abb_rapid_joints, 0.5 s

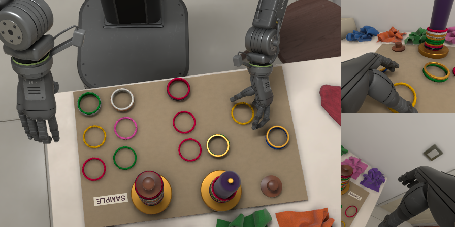R joints 132 28 -115 96 -88 67 -113, 562 -80 469, 0 0 -100, 100 0 0, 81, tips 13 -10 103, 18 89 104, 3 90 105, -11 90 102, -24 88 86. L joints -17 48 -11 103 9 -24 89, 458 337 42, 41 -48 -78, -81 -59 -7, 81, tips 13 9 104, 20 -87 105, 6 -88 105, -8 -34 55, -17 -33 50. Torso joints 798. Camera 802 122 1370, -25 1 -97, 2 100 1
T_ROB_R: MoveAbsJ [131.7,27.6,-115.0,96.0,-88.0,67.0,-113.0], vmax, fine, tool0;
T_ROB_R: g_MoveTo 80.6;
T_ROB_R: Set_thumb [12.5,-10.3,103.3];
T_ROB_R: Set_index [17.8,89.0,104.3];
T_ROB_R: Set_middle [3.3,89.6,105.3];
T_ROB_R: Set_ring [-10.6,89.9,102.2];
T_ROB_R: Set_little [-23.7,87.8,85.8];
T_ROB_L: MoveAbsJ [-17.4,47.6,-10.8,102.5,8.9,-23.8,89.4], vmax, fine, tool0;
T_ROB_L: g_MoveTo 80.6;
T_ROB_L: Set_thumb [12.6,8.6,103.8];
T_ROB_L: Set_index [19.7,-87.4,104.9];
T_ROB_L: Set_middle [5.8,-87.6,105.2];
T_ROB_L: Set_ring [-8.1,-33.6,55.5];
T_ROB_L: Set_little [-17.5,-33.2,50.1];
Set_torso [797.6];

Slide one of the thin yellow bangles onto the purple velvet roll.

T_ROB_L: MoveAbsJ [-18.2,46.3,-10.7,101.4,7.8,-22.5,89.0], vmax, fine, tool0;
T_ROB_L: Set_thumb [12.5,8.7,104.2];
T_ROB_L: Set_index [19.6,-86.5,104.9];
T_ROB_L: Set_middle [5.8,-87.4,105.2];
T_ROB_L: Set_ring [-8.1,-33.4,54.7];
T_ROB_L: Set_little [-17.3,-33.2,50.2];
